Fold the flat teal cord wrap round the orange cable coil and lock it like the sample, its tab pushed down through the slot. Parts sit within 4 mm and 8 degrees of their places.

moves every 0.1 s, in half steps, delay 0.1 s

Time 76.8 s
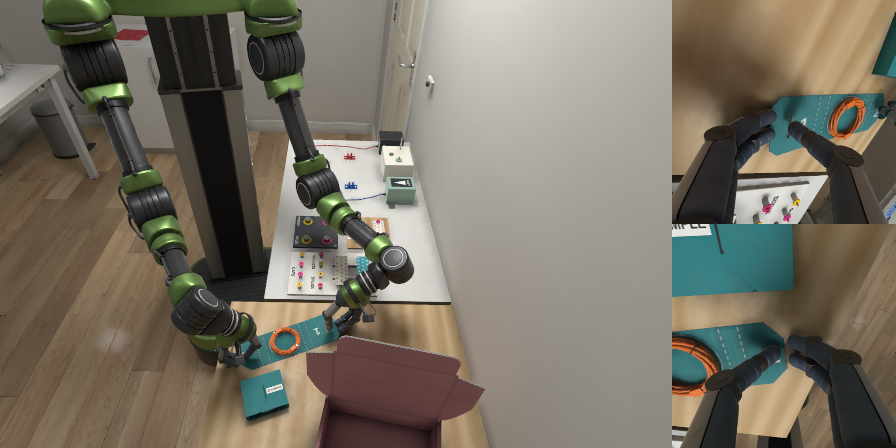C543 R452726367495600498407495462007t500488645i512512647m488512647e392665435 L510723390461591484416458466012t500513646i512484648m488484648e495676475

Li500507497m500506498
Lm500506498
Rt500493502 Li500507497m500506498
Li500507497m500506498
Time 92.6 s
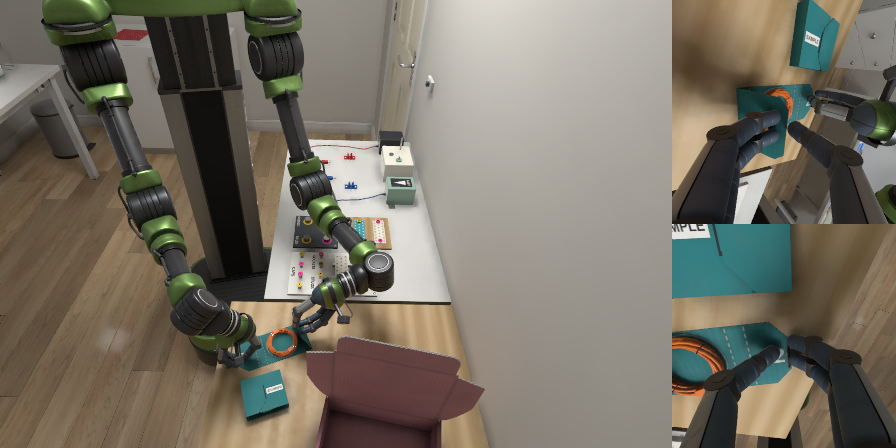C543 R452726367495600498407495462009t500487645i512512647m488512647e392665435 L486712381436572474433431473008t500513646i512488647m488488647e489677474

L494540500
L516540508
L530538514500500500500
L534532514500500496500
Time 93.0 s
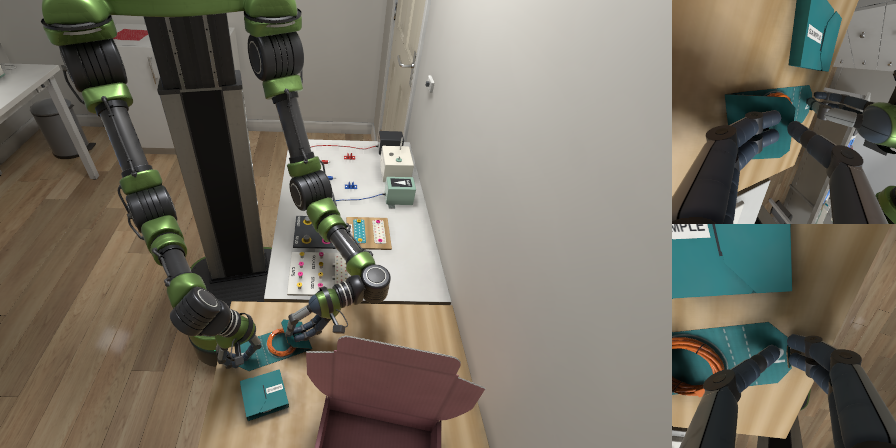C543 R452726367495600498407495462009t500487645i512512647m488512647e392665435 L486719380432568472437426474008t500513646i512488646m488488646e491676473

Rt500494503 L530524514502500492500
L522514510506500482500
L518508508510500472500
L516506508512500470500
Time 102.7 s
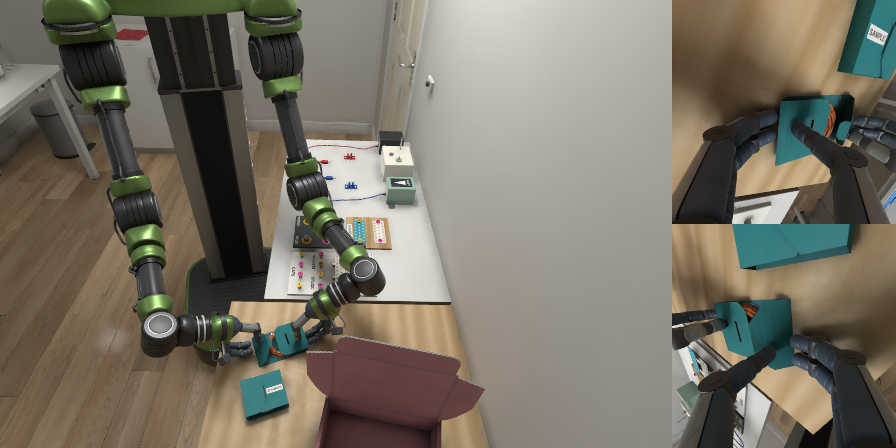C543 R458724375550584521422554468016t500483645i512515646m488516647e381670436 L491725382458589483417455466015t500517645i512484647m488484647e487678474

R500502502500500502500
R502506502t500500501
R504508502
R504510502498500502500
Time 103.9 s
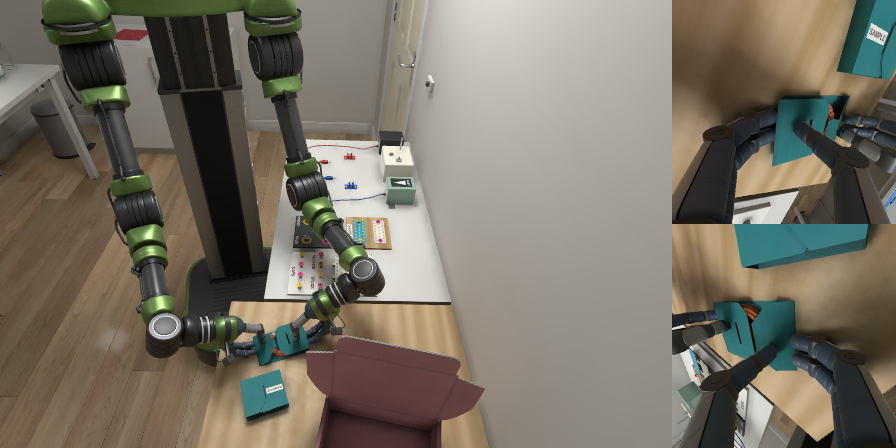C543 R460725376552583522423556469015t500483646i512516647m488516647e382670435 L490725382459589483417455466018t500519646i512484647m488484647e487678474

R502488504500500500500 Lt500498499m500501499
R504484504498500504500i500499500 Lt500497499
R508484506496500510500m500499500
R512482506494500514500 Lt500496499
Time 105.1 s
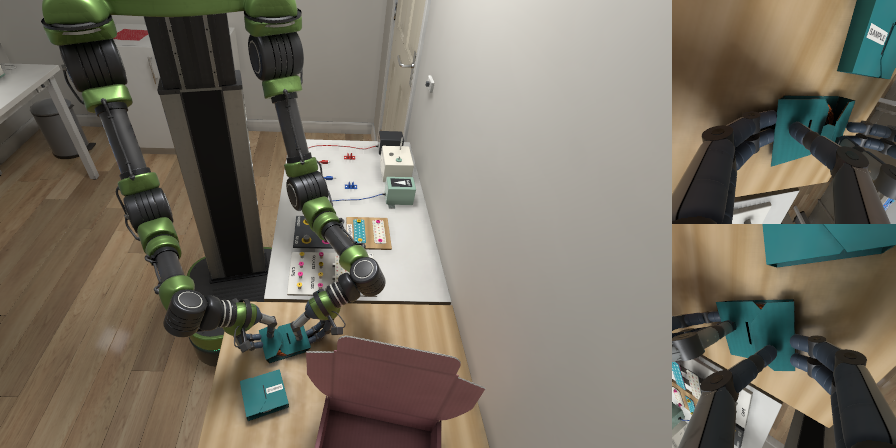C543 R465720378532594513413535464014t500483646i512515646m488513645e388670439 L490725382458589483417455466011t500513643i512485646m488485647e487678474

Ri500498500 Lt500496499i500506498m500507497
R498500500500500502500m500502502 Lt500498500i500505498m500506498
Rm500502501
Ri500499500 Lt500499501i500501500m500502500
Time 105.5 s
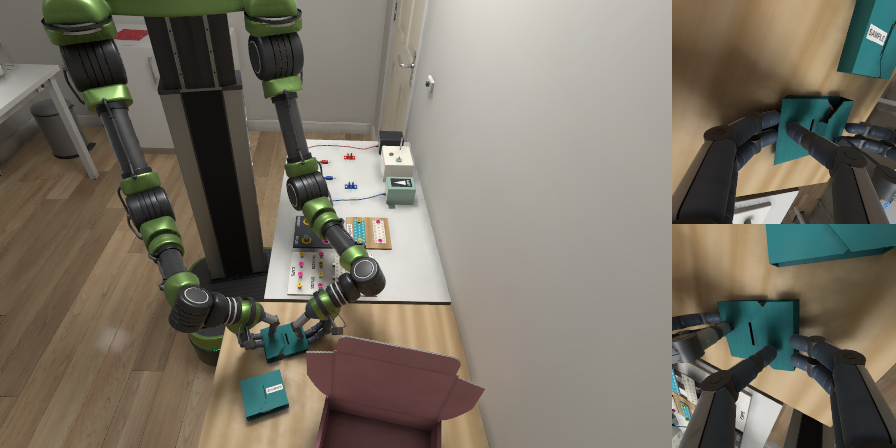C543 R466720378530595512412532464014t500483646i512514646m488515647e388670439 L490725382458589483417455466007t500512643i512488645m488488645e487678474

Lt500500501
R498498502500500498500i500500501 Lt500501501i500499501m500501500
R496498500504500492500i500501500 L494502502500500500500m500501500
R492500498506500486500 L494498500500500502500t500502502m500499500
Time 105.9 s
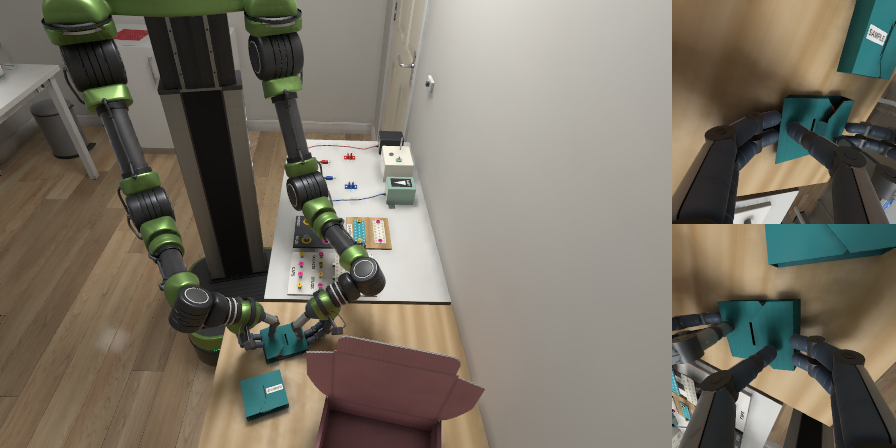C543 R466720378531594513413533464015t500483646i512515647m488515647e388670439 L491725382458589483417455466007t500512643i512488646m488488646e487678474

R490500498 L492496500498500506500i500499500
L492494500496500510500t500502501
L492494500
R498498502500500498500 L490492500498500504500t500501500i500498500m500499500
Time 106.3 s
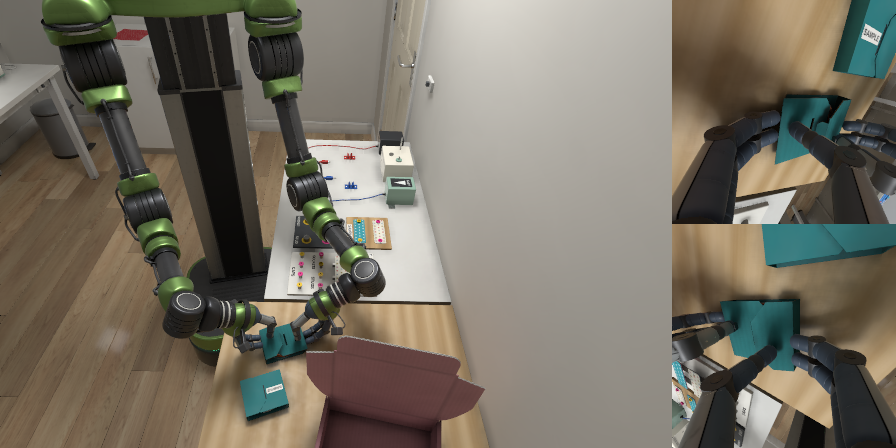C543 R465720378535592515415538465015t500483646i512515646m488515647e386671439 L489724382455587481419451467010t500514645i512487646m488487646e487678474

L490492498502500498500
L488492496502500492500t500501500
L488492496504500490500
L486494496504500488500i500501500m500501500
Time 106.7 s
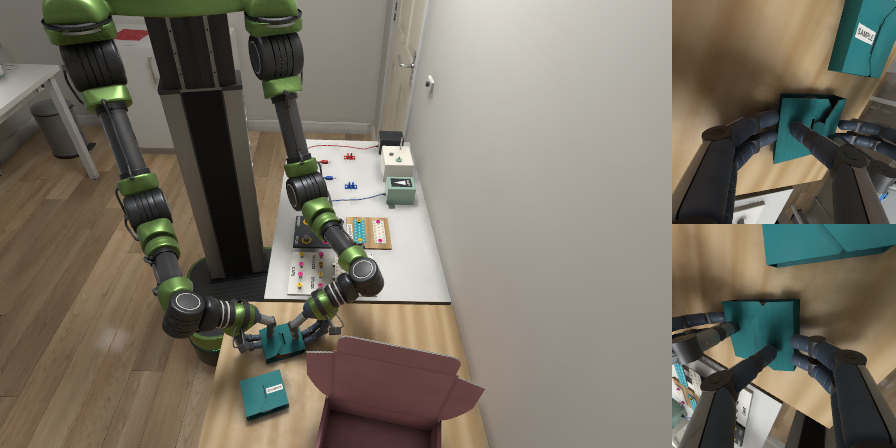C543 R465720378536592515415539465015t500483646i512515646m488515647e386671439 L488723381457589482418453466013t500515645i512485646m488485646e486678474

L490494498504500490500t500499500m500502500
Ri500500501 L490496498504500492500t500498500i500503500m500503500
L494496500i500502500
hold
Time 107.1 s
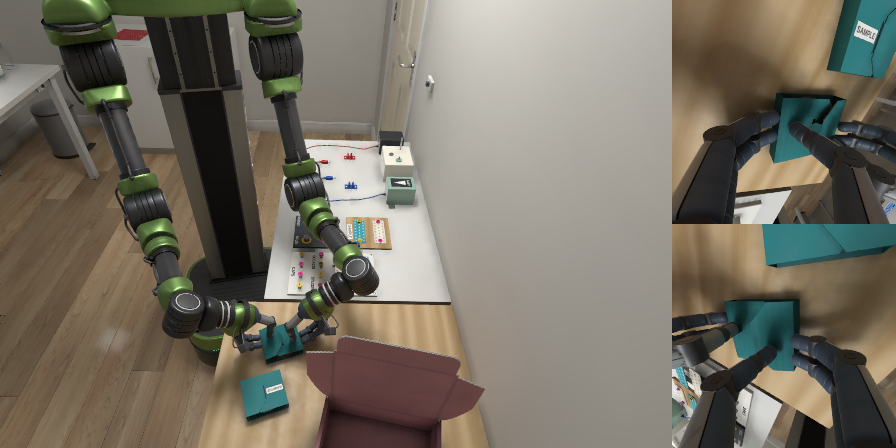C543 R465720378536592515415539465015t500483646i512515647m488515647e386671439 L487723381461591484416458465010t500514645i512487646m488486647e485678474

hold
hold
Lt500501500
hold
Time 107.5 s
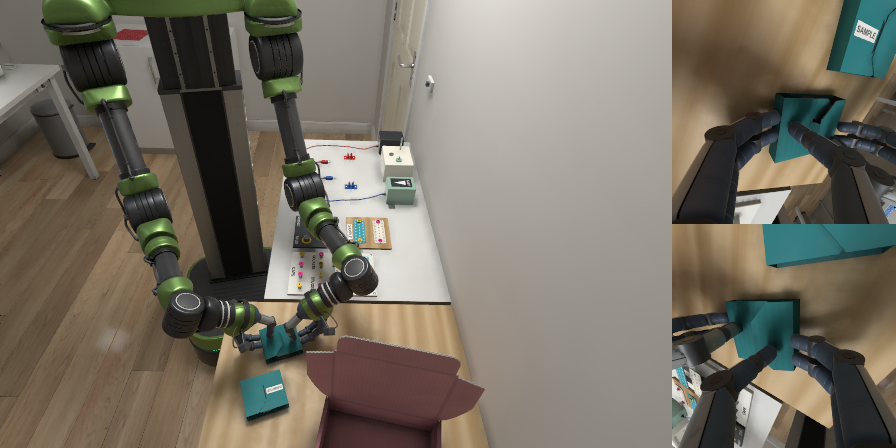C543 R465720378536592515415539465015t500483646i512515647m488515647e386671439 L487723381462591485416459465010t500514645i512488646m488487647e485678474

R496500500500500502500 Li500499501m500501500
R494500500498500504500i500501500
R492500498498500506500
R494500500496500508500
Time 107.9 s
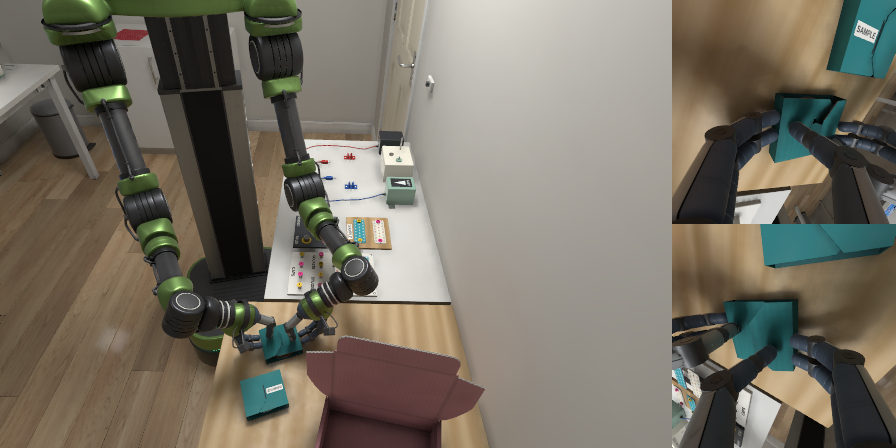C543 R464720378534593514414537465015t500483646i512515647m488515647e386671439 L487723381461591485416459465011t500514645i512486647m488486647e485678474

hold
R496500500498500506500 Lt500502501i500498500m500498500
hold
Lm500497500
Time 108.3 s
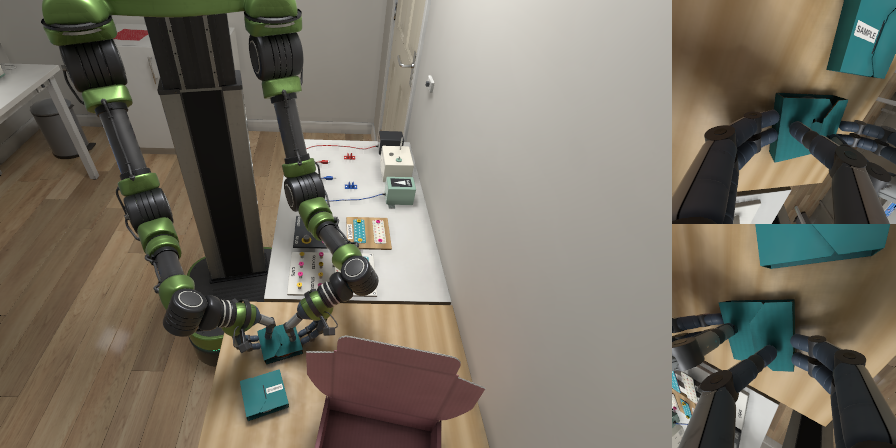C543 R464721377531594513413534464015t500483646i512516647m488515647e387670439 L487723381461591485416458465013t500516645i512485647m488485647e485678474

R498498502 Lt500501500m500499499
hold
hold
hold
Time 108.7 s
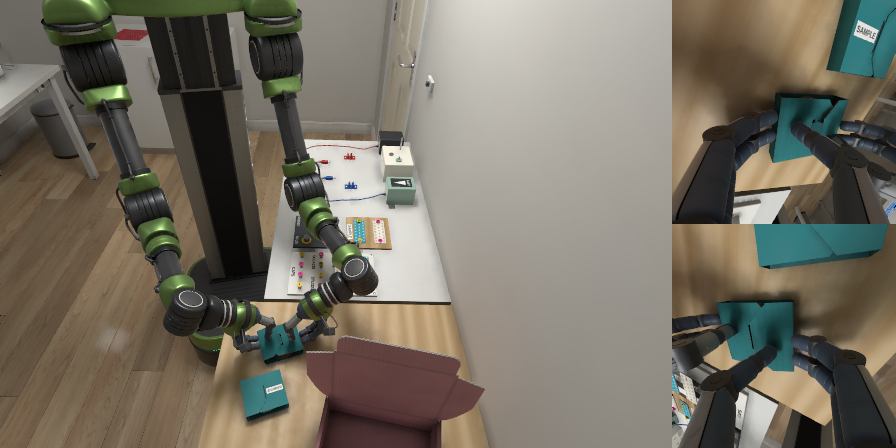C543 R463721377531594513413533464015t500483646i512516647m488515647e387670439 L487723381461591485416458465015t500516645i512485647m488484646e485678474

Lm500501500
hold
R500498502498500502500
R502498504496500506500
R504498504496500508500
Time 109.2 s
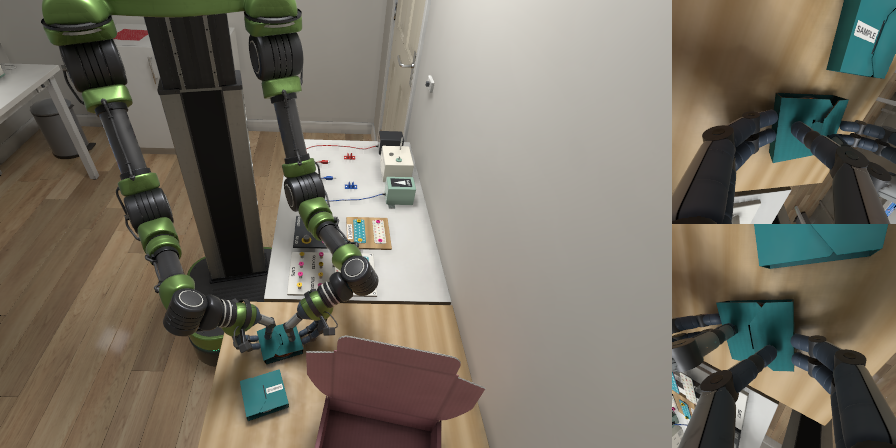C543 R464721377530594513413533464015t500483646i512516647m488515647e387670439 L487723381461591485416458465015t500516645i512485647m488484646e485678474

R506498504
R508498504498500506500i500499500 L496498500
R506498506498500506500 L496498500500500498500
hold
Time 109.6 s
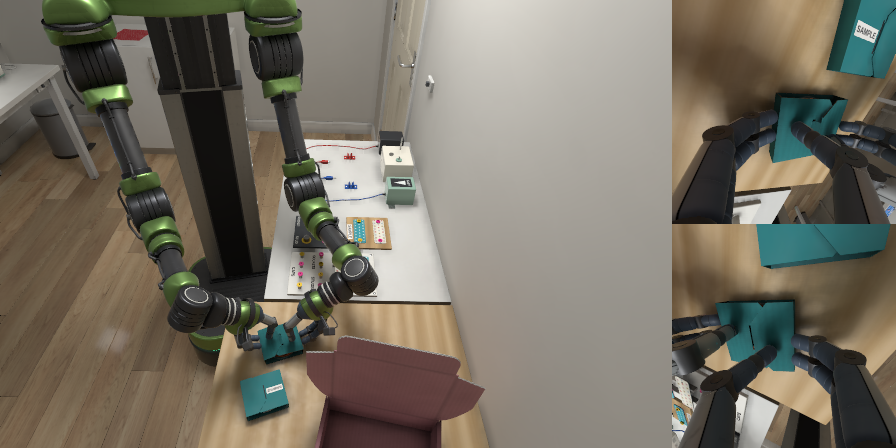C543 R465721378526596511411529464015t500483646i512516647m488515647e389670439 L487723381461591485416459465015t500516645i512484647m488484646e485678473

R502498504498500504500
Ri500499499 Lm500501500
hold
hold
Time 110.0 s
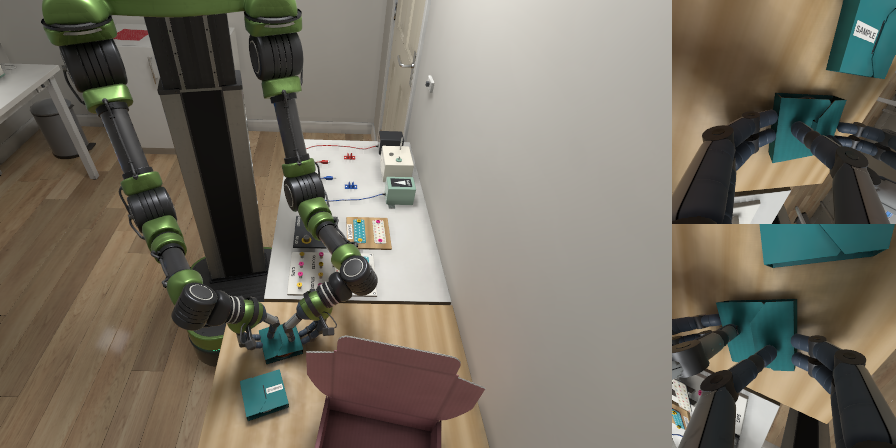C543 R465720378524596510411526464015t500483646i512516647m488515647e389670439 L486723381462591485416459465015t500516645i512484647m488484647e485678474

hold
R500500502500500498500
L496498502
R500500502
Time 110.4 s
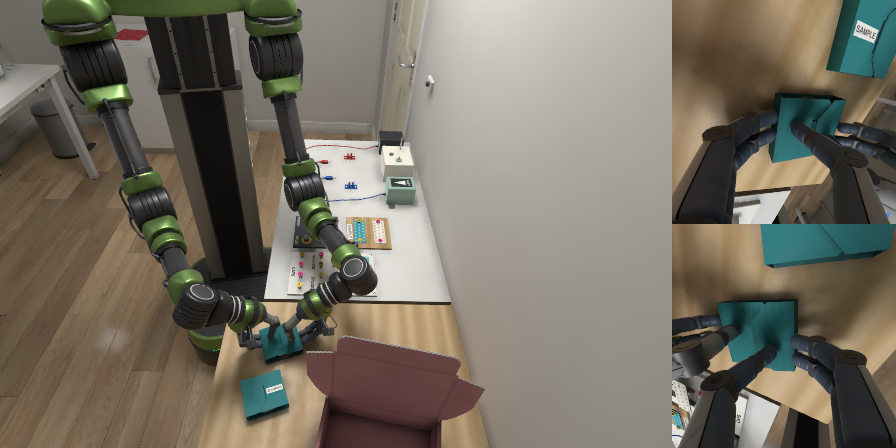C543 R465720378525596510411527464015t500483646i512515646m488515647e389670439 L486723381462591485416459465015t500516645i512484647m488484647e485678474

R500500502500500498500
L496500500m500502500
hold
Ri500500501
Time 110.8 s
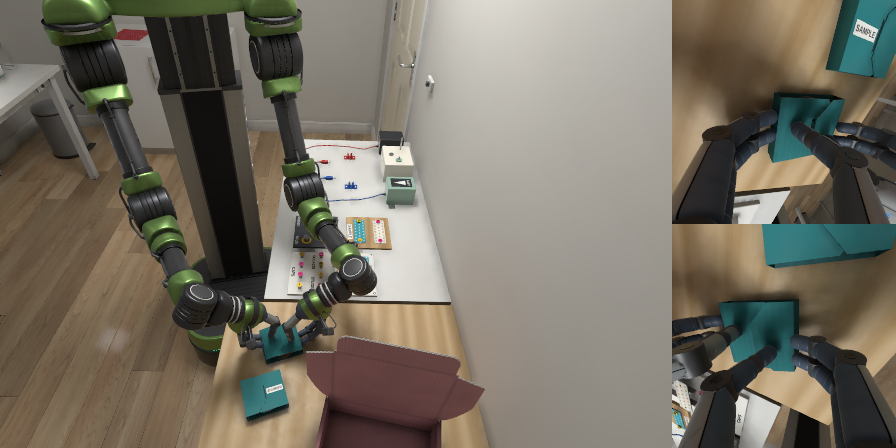C543 R466721378525596510411527464015t500483646i512515646m488515647e389670439 L486723381462591485416459465015t500516645i512484647m488484647e485678474

hold
hold
hold
hold
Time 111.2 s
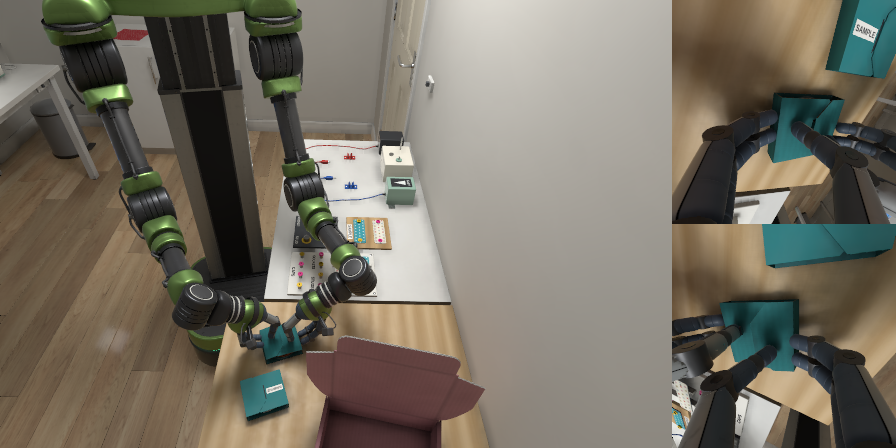C543 R466721378525596510411527464015t500483646i512515646m488515647e389670439 L486723381462591485416459465015t500516645i512484647m488485647e485678473

hold
Ri500501501 L498498502m500501500
hold
Ri500502501
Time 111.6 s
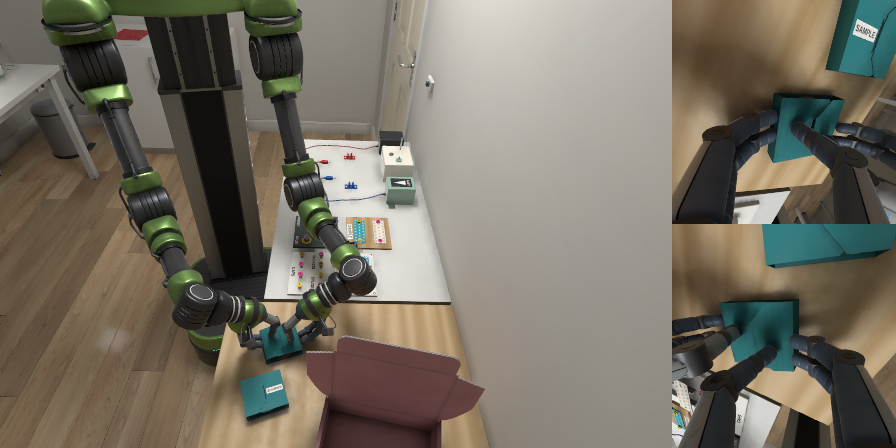C543 R465720378525596510411527464015t500483646i512514647m488515647e389670439 L486723381462591485416459465015t500516645i512484647m488485647e485678474

R496500502
hold
hold
Ri500502500
Ri500502500
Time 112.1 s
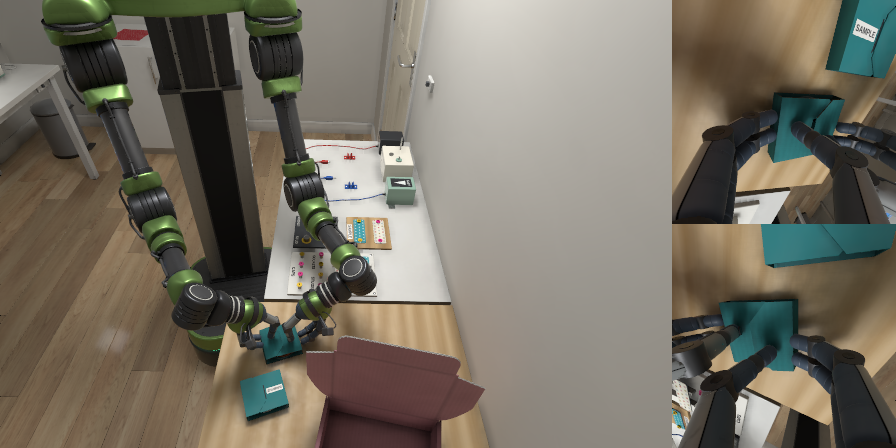C543 R465721378525596510411527464015t500483646i512515647m488515647e389670439 L486723381462591485416459465015t500516645i512484647m488485647e485678474

hold
Lm500500499
hold
hold
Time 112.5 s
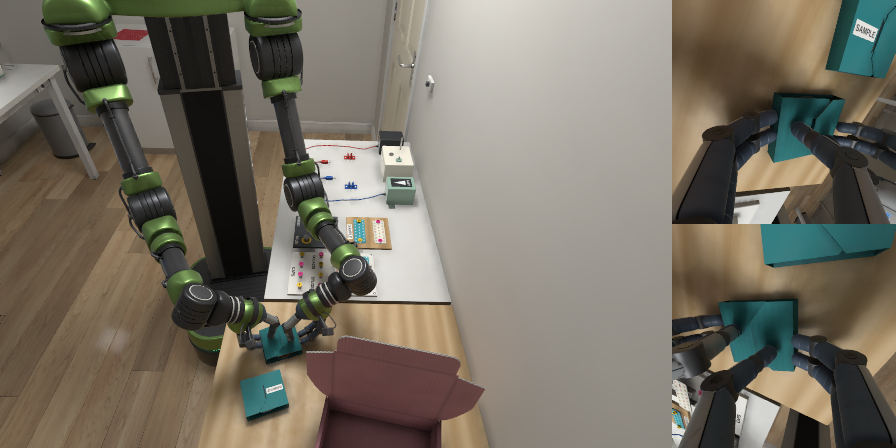C543 R465721378525596510411527464016t500483646i512517647m488515647e389670439 L486723381462591485416459465015t500516645i512484647m488485646e485678474

R500498500500500502500i500499500
L500498502
R500498502498500506500 Lm500501500
R500498502496500510500
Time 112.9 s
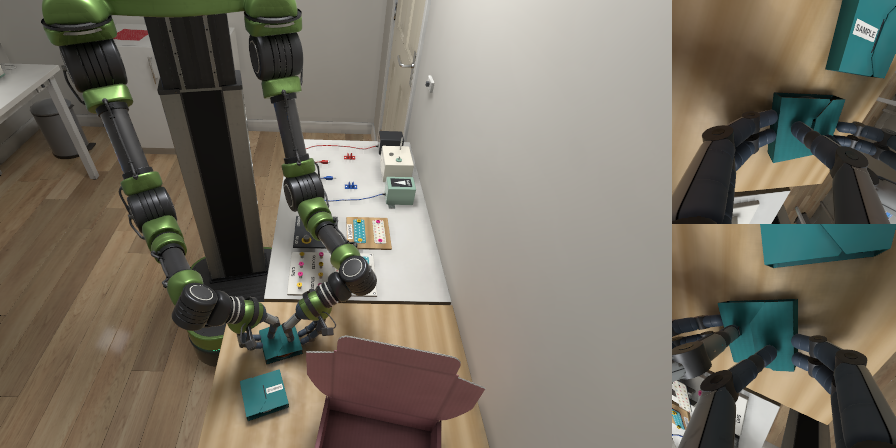C543 R465721378524596510411527464016t500483646i512516647m488515647e389670439 L486723381462591485416459465015t500516645i512484647m488484646e485678474

R502498504494500516500i500499500
R502498504492498518500 L500498502
R504498504492498518500
R502498502492500518500
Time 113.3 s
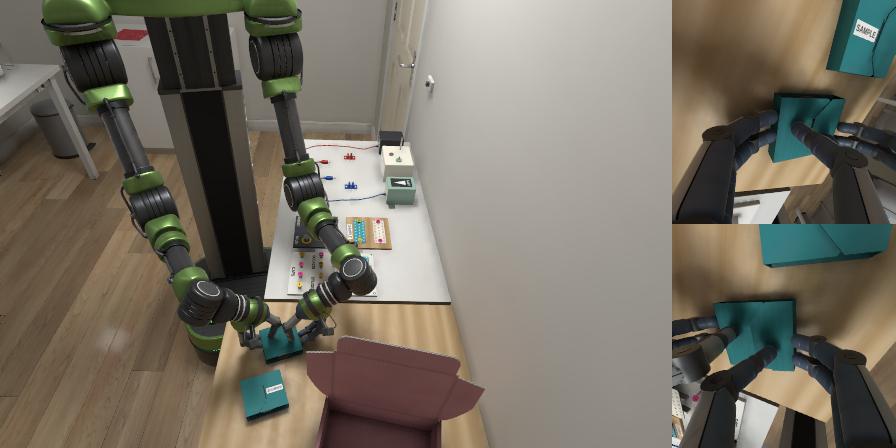C543 R466721378516598507409518463015t500483646i512516647m488515647e392669439 L486723381462591485416459465015t500516645i512484647m488484646e485678474

R502500502
R500500502496500508500
hold
R496502502500500500500t500499500
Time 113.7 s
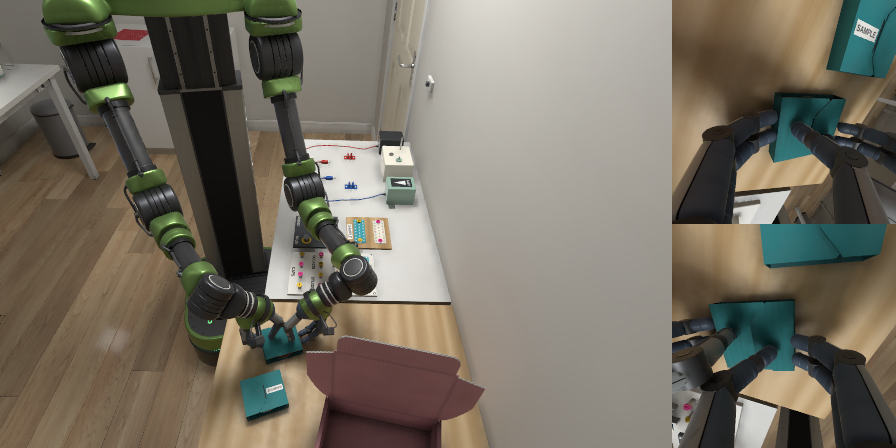C543 R466720378510599504408511462015t500484646i512516647m488515647e393668439 L486723381462591485416459465015t500516645i512484647m488485646e485678474

R494500500504500490500
R492500500508500480500
R490498498512500472500
R490496498512500468500
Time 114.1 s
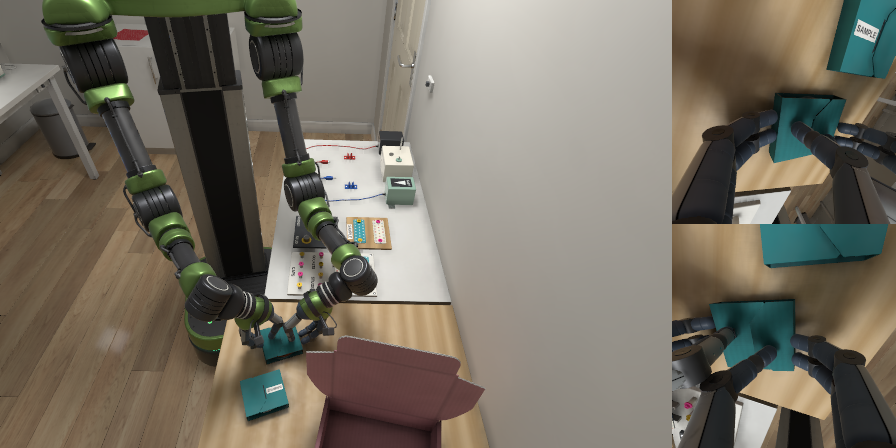C543 R465721378515599507409517462015t500483646i512516647m488515647e391669439 L486723381462591485416459465015t500516645i512484647m488485646e485678474

R492496498510500474500
hold
hold
R498498502
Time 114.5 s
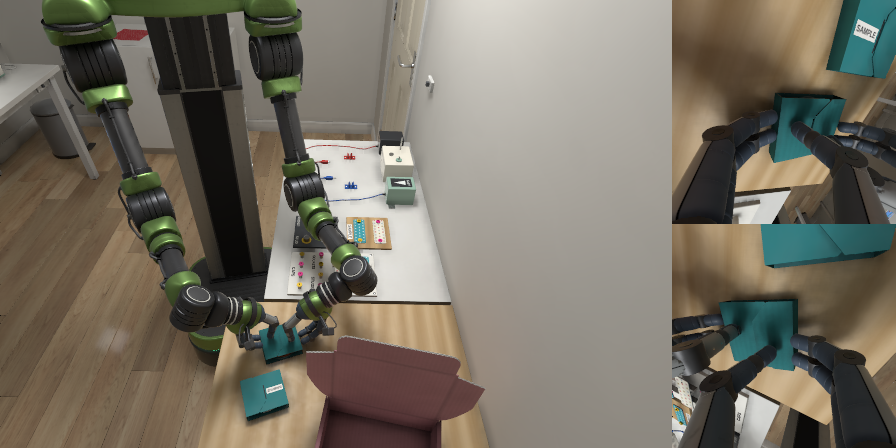C543 R465720378528595512412530463015t500483646i512516647m488515647e388670439 L486723381462591485416459465015t500516645i512484647m488485646e485678474

hold
hold
R492492500 L504492504
R486486498 L508486506
R480472494 L514476508
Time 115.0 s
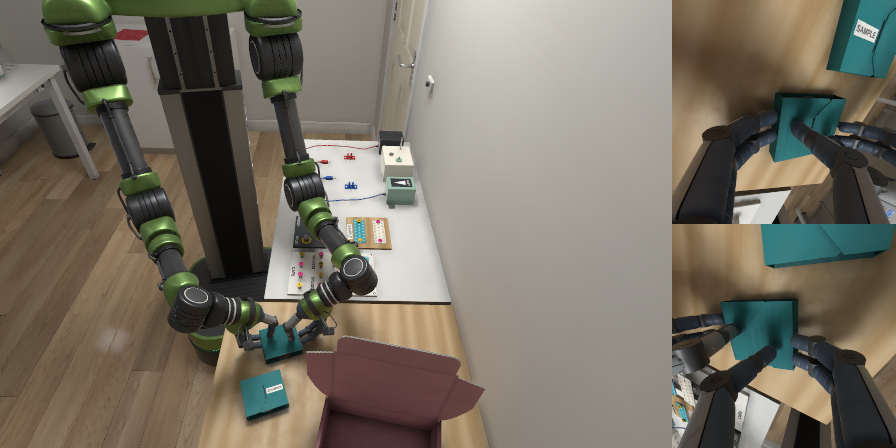C543 R464720378528595512412531464015t500483646i512516647m488515647e388670439 L487722381462591485416459465015t500516645i512484647m488485646e485678474

R476460492t500496500i500504500m500504500 L518466510t500504500i500496500m500495501
R468448490t500488500i500512500m500512500 L524452512t500513500i500488500m500487501
R456440492500500498500t500484500i500517500m500517500 L528442514t500517500i500483500m500483500
R440438494502500494500 L530434522498500498500
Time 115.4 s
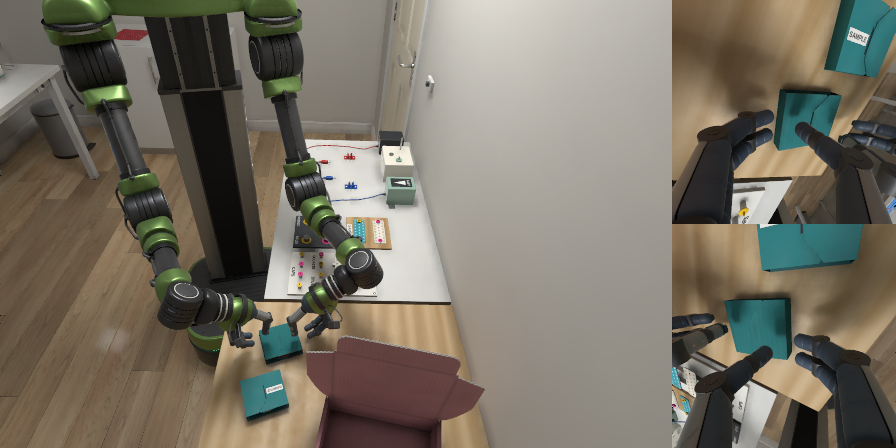C543 R460713376529595512412531464035t500473646i512525647m488525647e386671438 L491716383462591484416459465035t500527646i512475647m488475647e486678474

R424442500504500490500 L530430532
R418448502506500488500 L526432538498500498500
R422454504506500488500 L524438536
R438462504504500490500 L518450530498500500500
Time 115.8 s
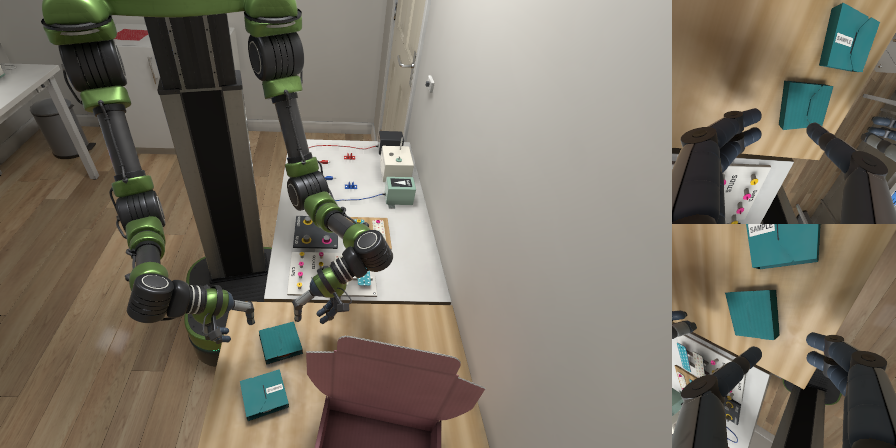C543 R448704376534593514414537465050t500466646i512533647m488533647e379674440 L495705387463591483415460465050t500534645i512467647m488468646e488679476

R454472504504500492500 L514464522498500500500
R472482502 L508478514
hold
hold
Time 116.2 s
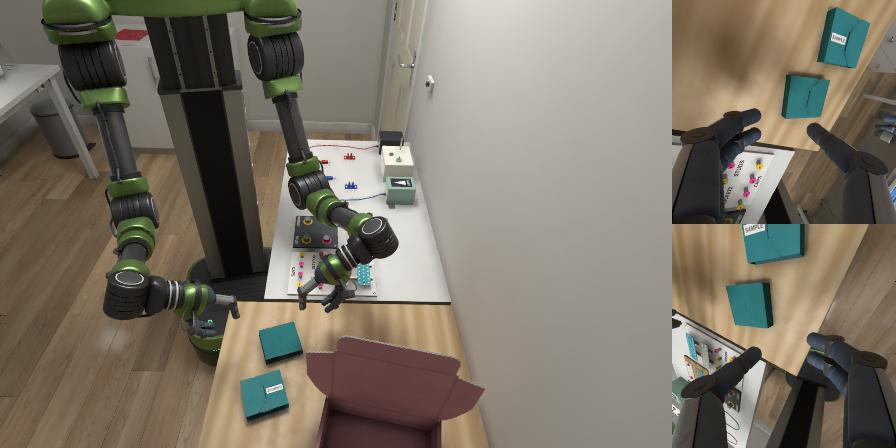C543 R442700376537591516415541465050t500466646i512533647m488533647e376675440 L497701390463591482415459466050t500534645i512467647m488467646e488679477

hold
hold
hold
hold
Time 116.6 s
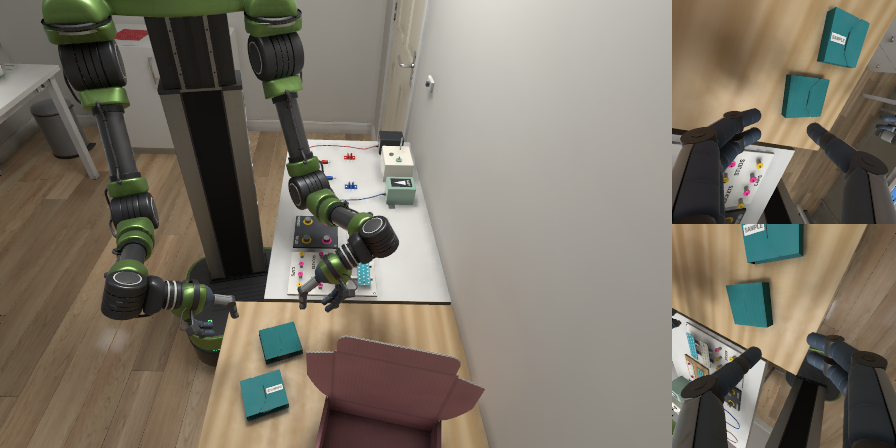C543 R442700376537591516415541465050t500466646i512533647m488533647e376675440 L497701390463591482415459466050t500534645i512467647m488467646e488679477

hold
hold
hold
hold
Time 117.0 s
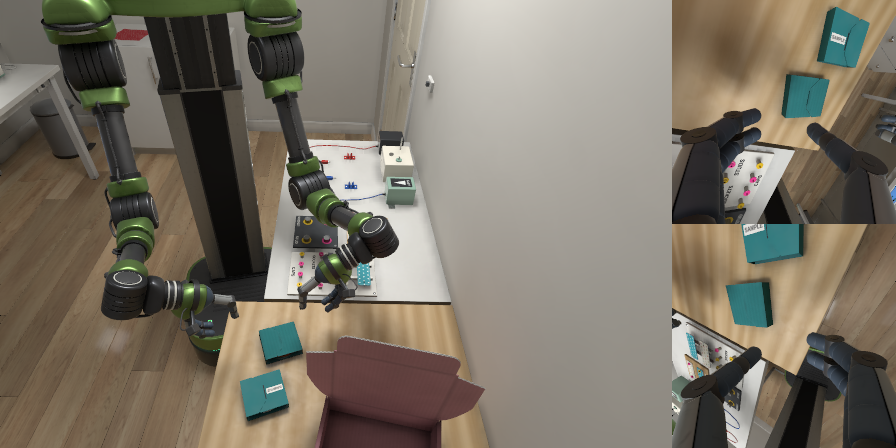C543 R442700376537591516415541465050t500466646i512533647m488533647e376675440 L497701390463591482415459466050t500534645i512467647m488467646e488679477

done
